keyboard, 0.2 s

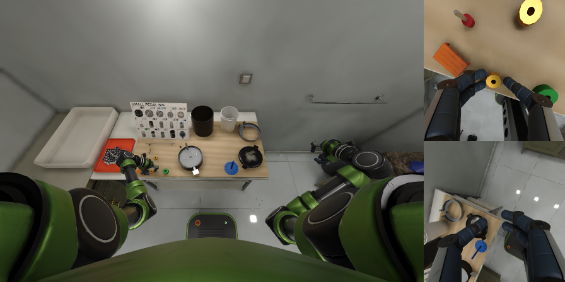R 497 606 302, 15 94 31, 45 22 -87, 24, tips 0 -21 145, 12 20 146, -12 20 146. L -422 946 342, -6 100 -1, 96 6 26, 29, tips 0 24 146, 12 -22 146, -12 -22 146. Base. Head 0 58. Camera 1822, 0 85 53, 100 0 0

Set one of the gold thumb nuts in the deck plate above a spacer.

L> x9 thumb 0 -1 0 index 0 1 0 middle 0 1 0
